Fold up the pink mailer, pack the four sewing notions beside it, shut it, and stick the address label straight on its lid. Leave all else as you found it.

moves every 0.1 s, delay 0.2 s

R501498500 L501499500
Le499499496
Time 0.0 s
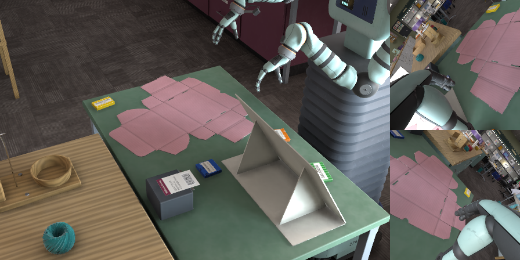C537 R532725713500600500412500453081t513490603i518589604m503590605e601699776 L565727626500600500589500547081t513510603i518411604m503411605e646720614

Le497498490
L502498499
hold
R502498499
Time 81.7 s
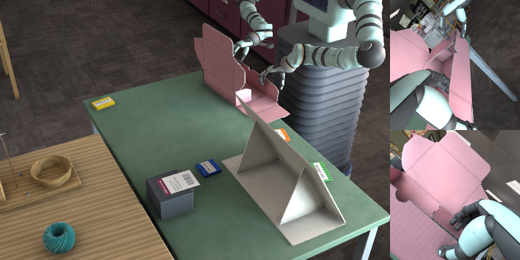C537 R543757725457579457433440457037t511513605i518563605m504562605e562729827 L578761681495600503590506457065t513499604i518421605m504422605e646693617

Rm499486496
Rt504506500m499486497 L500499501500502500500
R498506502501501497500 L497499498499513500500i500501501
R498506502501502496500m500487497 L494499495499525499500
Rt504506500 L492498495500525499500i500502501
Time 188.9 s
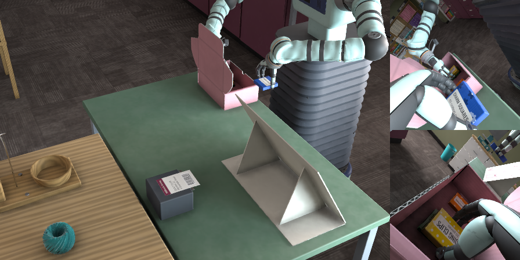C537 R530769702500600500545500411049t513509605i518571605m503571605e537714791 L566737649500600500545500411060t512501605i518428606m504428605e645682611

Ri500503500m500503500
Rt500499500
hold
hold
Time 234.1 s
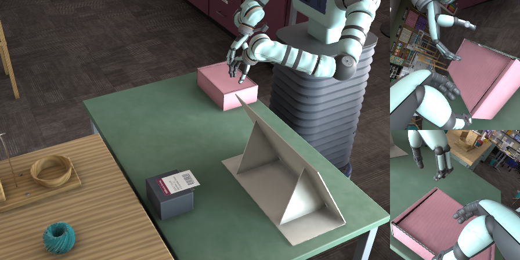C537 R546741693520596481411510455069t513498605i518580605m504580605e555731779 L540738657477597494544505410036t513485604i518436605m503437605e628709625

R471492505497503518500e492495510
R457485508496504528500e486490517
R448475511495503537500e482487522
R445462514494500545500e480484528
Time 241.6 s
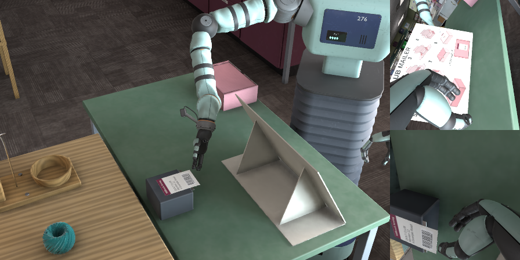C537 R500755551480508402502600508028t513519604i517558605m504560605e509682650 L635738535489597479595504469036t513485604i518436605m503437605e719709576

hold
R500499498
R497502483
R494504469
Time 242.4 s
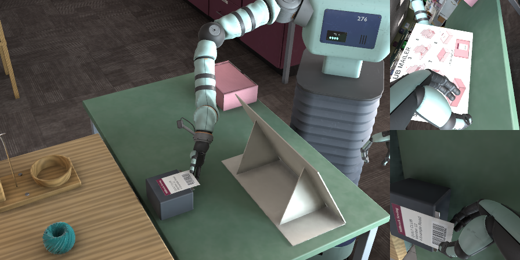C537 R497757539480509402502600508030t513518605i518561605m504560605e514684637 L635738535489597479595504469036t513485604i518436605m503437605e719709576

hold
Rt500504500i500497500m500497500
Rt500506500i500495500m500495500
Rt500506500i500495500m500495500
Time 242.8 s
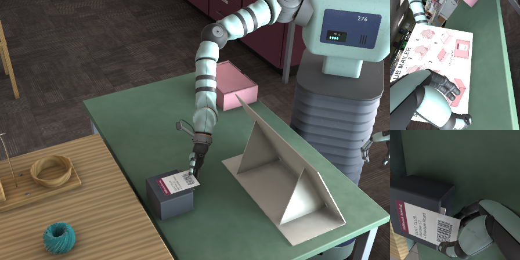C537 R496757537479509403502600508029t513519605i518560605m504560605e516684633 L635738535489597479595504469036t513485604i518436605m503437605e719709576

Rt500505500i500495500m500495500
Rt500505500i500495500m500495500
Rt500505500i500495500m500495500
Rt500505500i500494500m500495500
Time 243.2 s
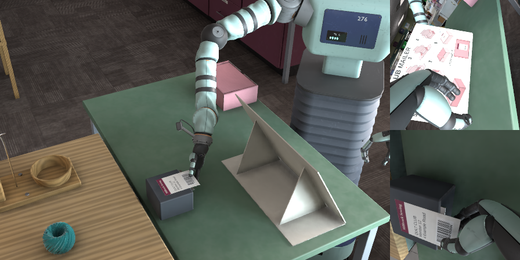C537 R496757537479509403502600508017t513525605i517555605m504554605e516684633 L635738535489597479595505469036t513485604i518436605m503437605e719709576

Rt500505500i500494500m500495500
Rt500505500i500494500m500495500
Rt500505500i500494500m500494500
Rt500506500i500495500m500494500
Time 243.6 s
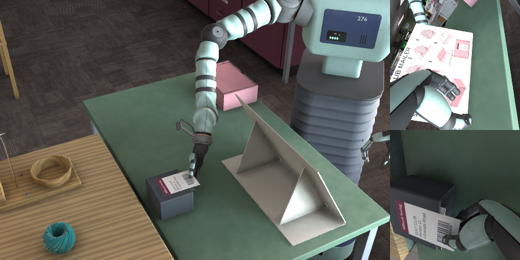C537 R496757537479509403502600508003t513531605i518547606m504547606e516684633 L635738535489597479595504469036t513485604i518436605m503437605e719709576

Rt500505498i500496498m500499499
Rt500509496i500495497m500499498
Rt501514494i499493496m500497497
Ri499494496
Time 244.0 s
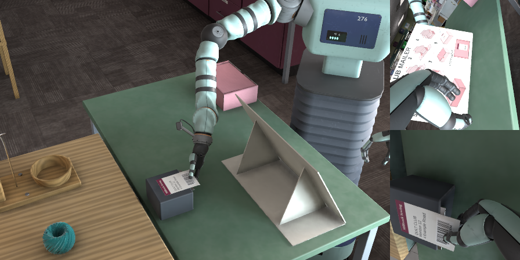C537 R496757537479509403502600508000t513533605i518543606m504544605e516684633 L635738535489597479595504469036t513485604i518436605m503437605e719709576

R502497502t501515495i499493497m500496499
R506495505
R510492509i500491496
R510486514
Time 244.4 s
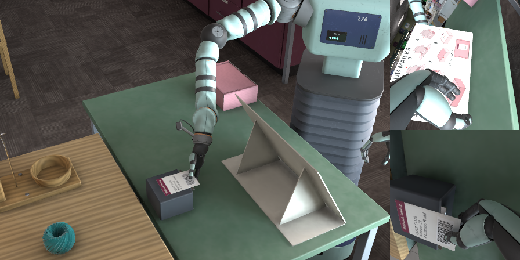C537 R496757537479509403502600508000t513535604i517543606m503544605e516683633 L635738535489597479595504469036t513485604i518436605m503437605e719709576

R508483516
R506481517
R504481516m500495497
R503488510
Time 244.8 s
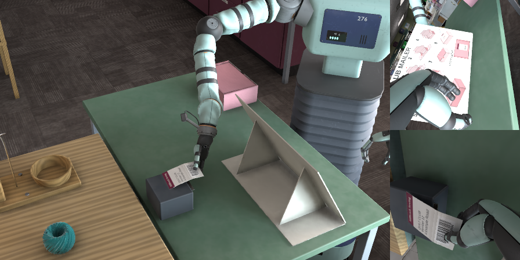C537 R501750544479509403502600508000t513535605i518543605m503544605e511678642 L635738535489597479595505469036t513485604i518436605m503437605e719709576

R502495504
hold
hold
R498490520
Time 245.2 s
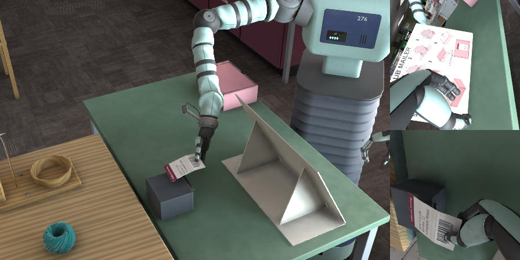C537 R501747546479509403502600508000t513535605i518543605m503543605e510676644 L635738535489597479595504469036t513485604i518436605m503437605e719709576

R496481539
R498479547
R501483548
R504487548500501500500
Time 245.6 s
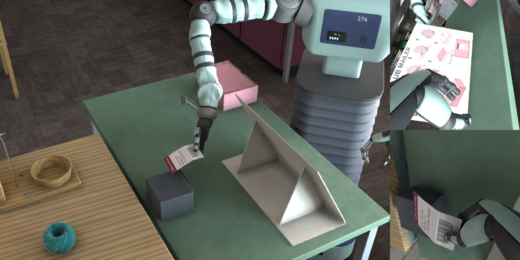C537 R500743557479509403502600508000t513535605i518543605m503543605e507672653 L635738535489597479595505469036t513485604i518436605m503437605e719709576

R507490548500502500500
R508491548500503500500
R509492548
R510492549500502500500
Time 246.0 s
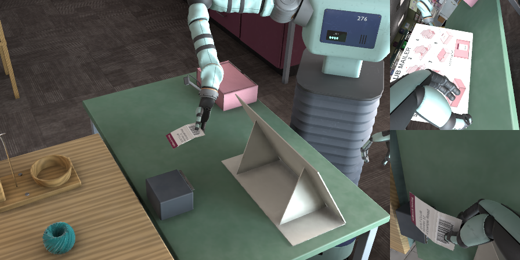C537 R502738578477509403502600509000t513535605i518543605m503543605e505665671 L635738535489597479595505469036t513485604i518436605m503437605e719709576

R509493546499503500500
R506495528
R503497510500500500500
hold
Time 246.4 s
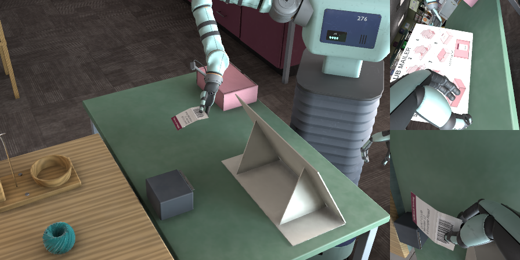C537 R505735597473508404502600508000t513535605i518543605m503543605e507657686 L635738535489597479595505469036t513485604i518436605m503437605e719709576

hold
hold
hold
B499499498
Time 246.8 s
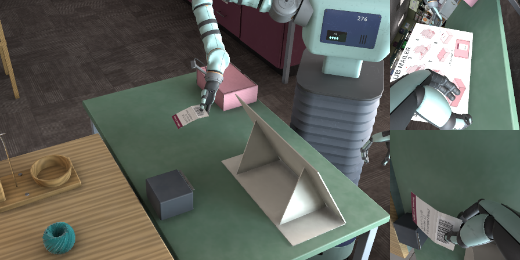C537 R506735598473508404502600508000t513535605i518543605m503543605e508656687 L635738535489597479595504469036t513485604i518436605m503437605e719709576

Rm501494497 B495495490
R500499501 B489490479
B484486468
B479482458
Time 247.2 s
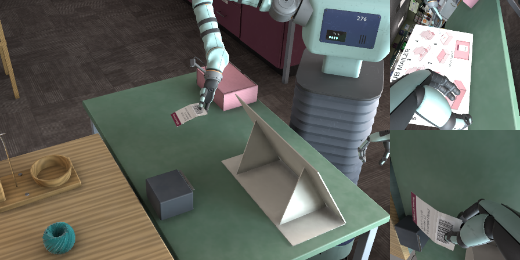C537 R504735602471509405502600508000t513535605i518543605m503543605e507656690 L631739536488597479594505467036t513485604i518436605m503437605e717709576

B473477449
B469474441
B465471433
B462469428
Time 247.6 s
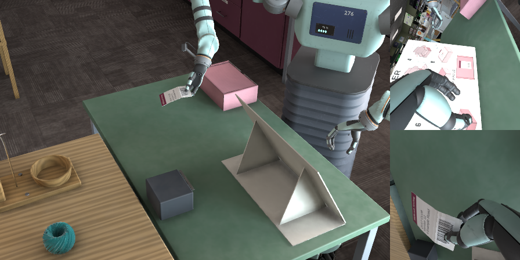C537 R489735641456509411504600508000t513535605i518543605m503543605e507656728 L604738555485597481588505452036t513485604i518436605m503437605e695709580

B461468425
B460467423
B459467423
B460468424
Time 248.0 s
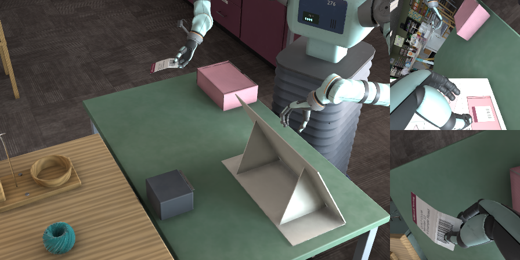C537 R480735690439508421505600507000t513535605i518543605m503543605e514656765 L576738583482597485577504436036t513485604i518436605m503437605e674709587

B462469427
B464471432
B468473439
B472476446
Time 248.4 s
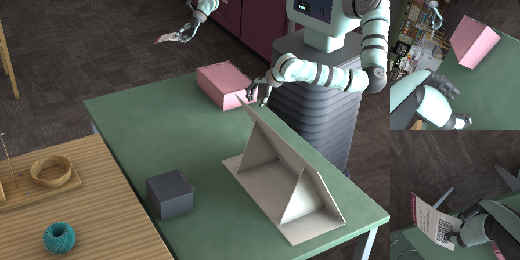C537 R482735747423508437507600505000t513535605i518543605m503543605e533656813 L551738621479597489560504420036t513485604i518436605m503437605e647709603

B477480455
B482485465
B487489475
B493494486
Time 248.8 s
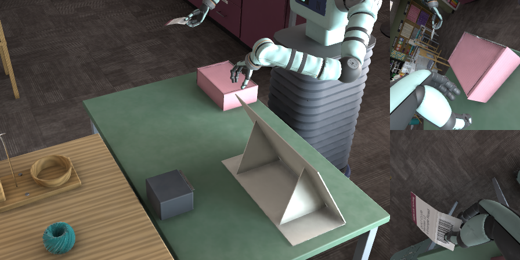C537 R492735788413508451507600504000t513535605i518543605m503543605e556656849 L539738652477597493546504411036t513485604i518436605m503437605e628709621

hold
hold
hold
hold
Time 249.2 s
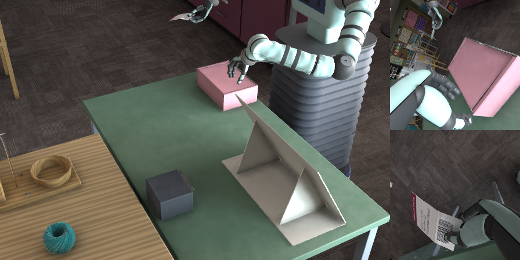C537 R494735793412508453507600504000t513535605i518543605m503543605e560656853 L538738655477597494544504410036t513485604i518436605m503437605e626709623

hold
hold
hold
hold
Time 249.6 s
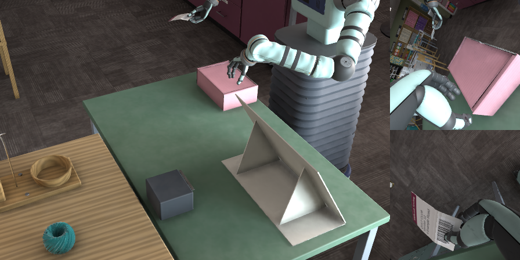C537 R494735793412508453507600504000t513535605i518543605m503543605e560656853 L538738656477597493544504410036t513485604i518436605m503437605e626709623

R511499478500494500500
R521500458500488500500
R524500452500487500500
R524500452500487500500t502514494
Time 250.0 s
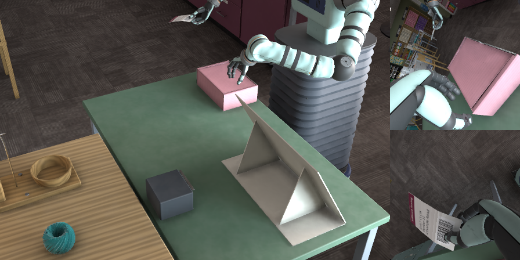C537 R499736783417509445507600505000t513535605i518543605m503543605e557658852 L538738655477597494544504410036t513485604i518436605m503437605e626709623

R524500452500486500500
R524500451500486500500
R524500451500486500500
R524500451500486500500
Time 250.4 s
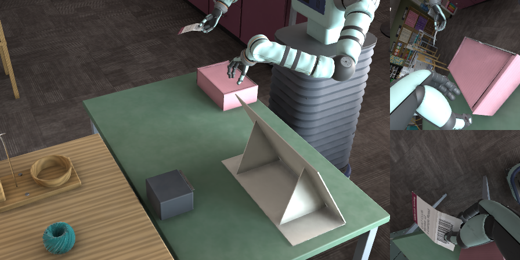C537 R509736761429509430506600506000t513535604i518543605m503543605e549666847 L538738655477597493544504410036t513485604i518436605m503437605e626709623

R524500451500486500500e475517473
R524500452500486500500e476517470
R523500453500487500500e477515468
R522501455499487500500e479514466
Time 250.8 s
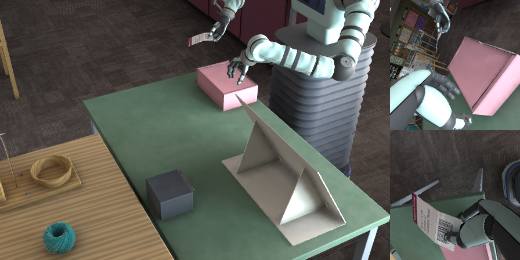C537 R520737739446509417505600508000t513535604i518543605m503543605e539674835 L538738655477597493544504410036t513485604i518436605m503437605e626709623

R521501458499488500500
R520502460500488500500
R518502462500489500500
R518502464500490500500
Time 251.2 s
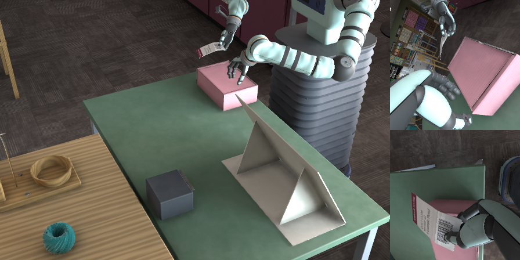C537 R529738720462509408503600508000t513535604i518543605m503543605e530680820 L538738655477597493544504410036t513485604i518436605m503437605e626709623

R518502465500490500500
R517503465500490500500
R517503466500490500500
R516503469500491500500
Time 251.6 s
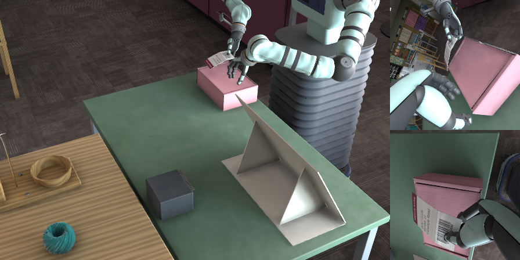C537 R537740703477508403502600508000t513535604i518543605m503543605e526684805 L538738655477597493544504410036t513485604i518436605m503437605e626709623

R510501481500495500500
R504499494500498500500
hold
hold
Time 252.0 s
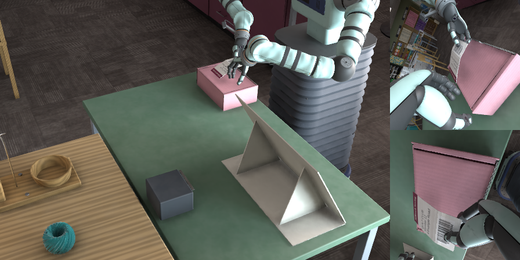C537 R541741694485509402501600509000t513535604i518543605m503543605e525684796 L538738655477597494544505410036t513485604i518436605m503437605e626709623

hold
hold
R499499501
R499499502
hold
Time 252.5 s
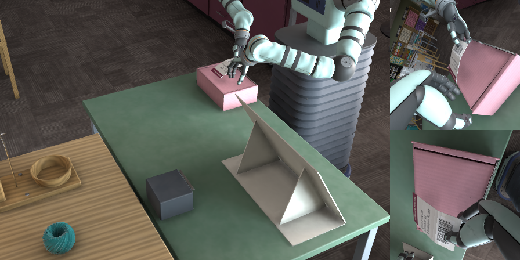C537 R541741694485509401501600509000t513535604i518543605m503543605e525684796 L538738655477597494544505410036t513485604i518436605m503437605e626709623

hold
hold
R498503501503500495500
R495507501505500490500 L499499504
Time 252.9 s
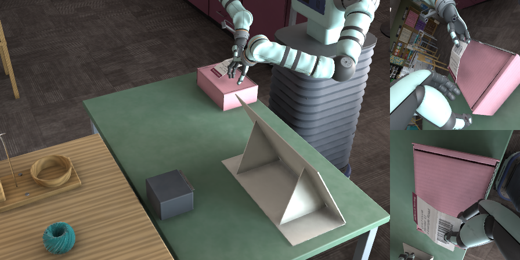C537 R541741695485509401501600509000t513535604i518543605m503543605e525684796 L538738655477597494544505410036t513485604i518436605m503437605e626709623

R495508500505501490500 L490502518
R497507500504501493500 L481506534
R499507501 L477509542
R500506502 L476510543
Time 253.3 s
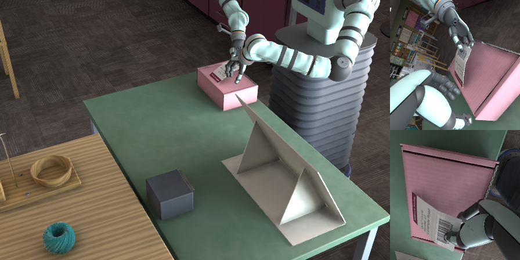C537 R539746694486517402514598515000t513535604i518543605m503543604e524679793 L534740663477597494544505410036t513485604i518436605m503437605e621710627

R501503502 L478512544
L481515540
L488517527
L495518513
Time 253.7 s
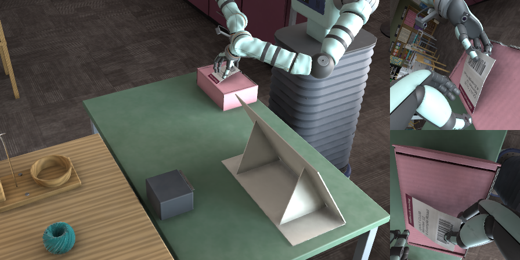C537 R539748695486518403515598516000t513535604i518543605m503543604e524680793 L524745679477597494544504410036t513485604i518436605m503437605e612713635

L500516505499500501500
L501511501
L501505500501500501500
L501503500502501501500
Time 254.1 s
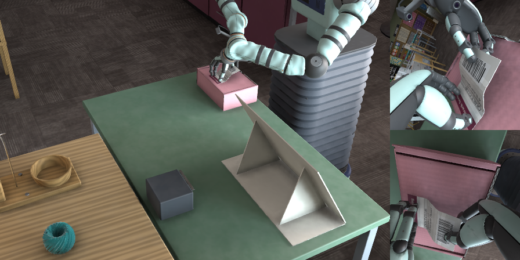C537 R539748695486518403515598516000t514535604i518544606m503542604e524680793 L522753685477597493544504410036t513485604i518436605m503437605e608716641

L501498499t501500501
Rt500513495i498489495 L502493498499500500500
L511494493497499498500
R501498500 L521499489495498497500
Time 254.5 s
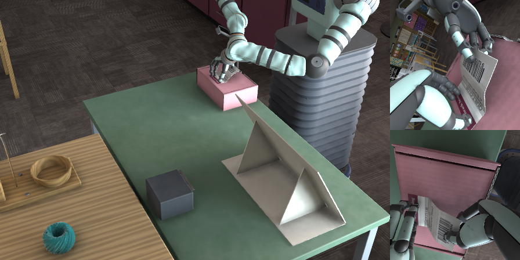C537 R539748695486518403515598516000t514535604i518544605m503542604e524680793 L522752684476597494543505410036t512485604i518436605m503437605e609717641

Ri500491497 L517506492496499498500
L506510497
L501509499
hold
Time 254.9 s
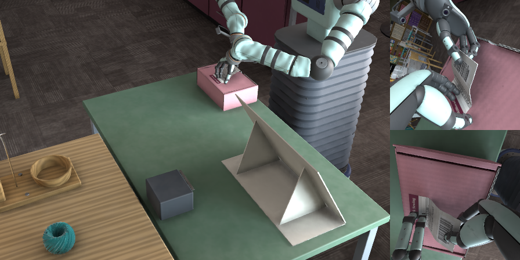C537 R539748695486518403515598516000t514535604i517544606m503542604e524680793 L528753681478597488544499410036t513485605i517436605m503437605e612716637

Ri499489495
Li502500501
hold
hold
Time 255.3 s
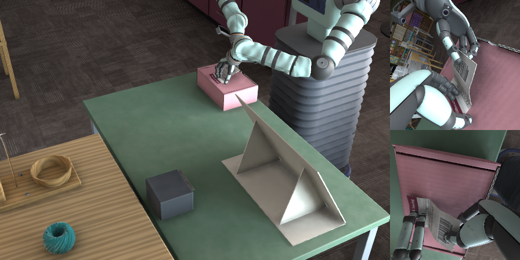C537 R539748695486518403515598516000t514535604i517544606m503542604e524680792 L528753681478597489544500410036t513485605i516437605m503437605e612716638

Rt500507498i500495498m500498499 Li502500501
Rt501500500i501500500m500499500 Li503500501
Rt500499500i500501500m500501500
Rt500499500i500502500m500502500
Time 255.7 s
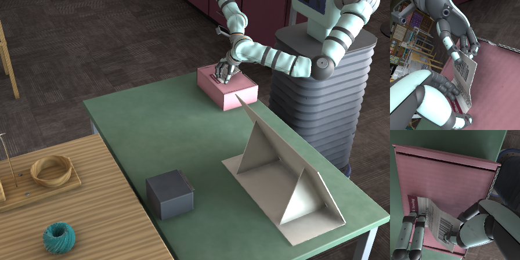C537 R539748695486518403515598516000t514534605i517544605m503542604e524680792 L528753681478597490544500410036t513485605i517437605m503437605e612717638

Rt500498500i500502500m500503500
Rt500497500i500503500m500503500 L502508499
Rt499493500i500509500m500508501
Ri500509500
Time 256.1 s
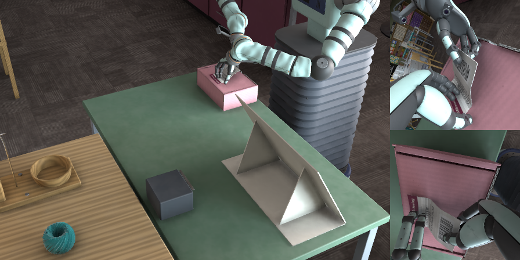C537 R539748695486518403515598516001t514532605i517546606m503545604e524680792 L528753681478597490545500410036t513485605i517437605m503437605e612717638

Ri501508499m500506500
Ri501503500m500503500 Li503500501
Ri501499500m500502500 Li503500502
hold
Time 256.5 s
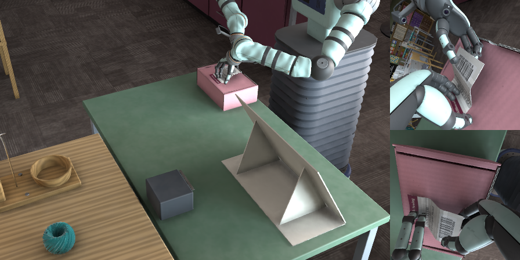C537 R539748695486518403515598516015t513526605i518555605m503553605e524680792 L528753681478597489545500411036t513485605i517436605m503437605e612717637

Ri500498500m501501500
Li503499501
Rm501500500
Li503499500
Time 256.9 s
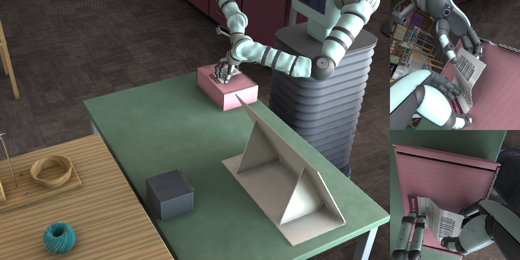C537 R539748695486518403515598516015t513526605i518553605m504554605e524680792 L528753681478597490545501411036t513485605i517437606m503437605e612717637

hold
Rm500499500 Li503499500
hold
R502496501m499499500
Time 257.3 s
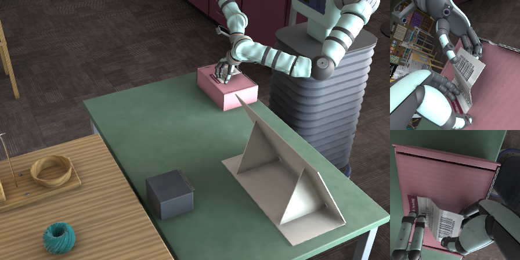C537 R539748695486518403515598516015t513526605i518553605m504553605e524680792 L528753681478597490545501411036t513485605i518436605m503437605e613717637

R504494502
R507495503
R510497504
R512498506i499496499
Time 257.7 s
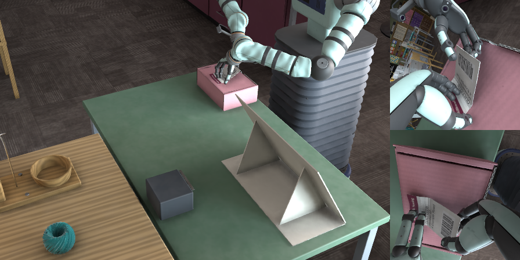C537 R540746695486518403515598516016t513526605i518556606m503552605e524680793 L528753681478597490545501410036t513485605i518437605m503437605e613717637

R513498507i499494499 Li502498501
R514498507i499493498
R512498506
R506499502i499500500 Li501498501
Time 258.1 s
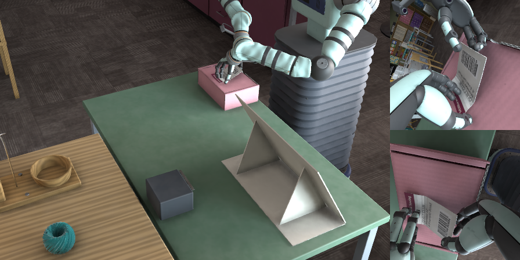C537 R545746698486518403515598516014t513526605i518552605m503553605e524682795 L528753681478597490544501410036t513485605i519437605m503437605e613717637

Ri500502501 Li500498501
hold
hold
Li500497501
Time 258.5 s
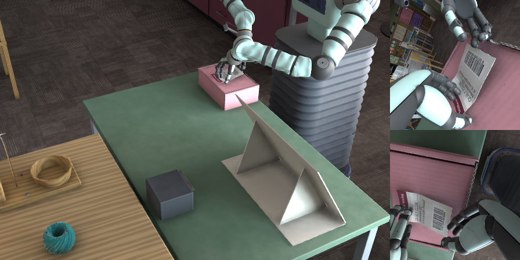C537 R547746699486518403515598516014t513526605i518552605m503553605e524682795 L528753681478597490544500410036t513485605i519437605m503437605e612717637

Li500497501
R499500499
R499501499 Li500497501
hold
Li500497501
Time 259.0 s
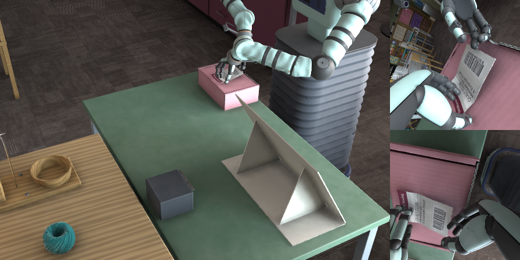C537 R547746698486518403515598516014t513526605i518553606m503553605e524683795 L528753681478597490544500410036t513485605i518437605m503437605e612716637

hold
hold
R508492512t500496500i500505500m500505500 Li500496501
R513486525t500490500i500510500m500510500
R506485532t500485500i500515500m500515500
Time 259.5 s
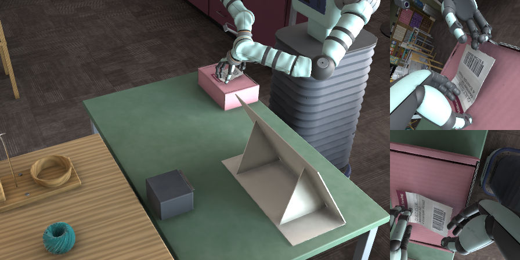C537 R547746699486518403515598516014t513526605i518553606m503553605e524683795 L528753681478597490544500410036t513485605i518437605m503437605e612716637

R496487535t500483500i500517500m500517500 L499507498
R491488535t500486500i500513500m500514500 L499501498
R490488535 L498495500
R490487535t500496499 L492493508501500501500
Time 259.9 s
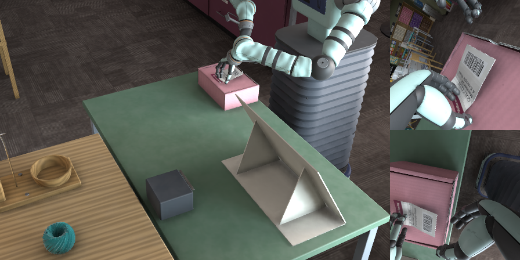C537 R548740716486518403515598516052t513507605i518572606m503572606e527675812 L528753681479597489544500410036t513485605i518436606m503437605e612716637

R491487536 L488494516504501503500i500501500
R492487537 L492502513i500503499
R492488534t500499500 L499508505
R495492520 L501507500501500501500
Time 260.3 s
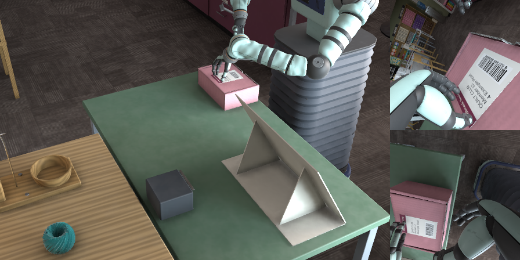C537 R543735729486518403515598516059t513504604i518575606m503576605e532667825 L524752685477597493543503410037t513485605i518434606m503437605e610716639

L501504498503500501500
L500498497502500500500
L502493499500500500500
L513492506
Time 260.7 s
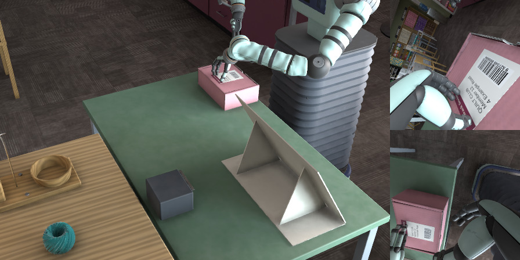C537 R542733737486518403515598515060t513503604i518575606m503576605e538660833 L524753686476597494543505410036t512485605i518436605m503437605e610717641

L524494511500500500500
L519503509499500500500
L508511503
L501509500501500500500
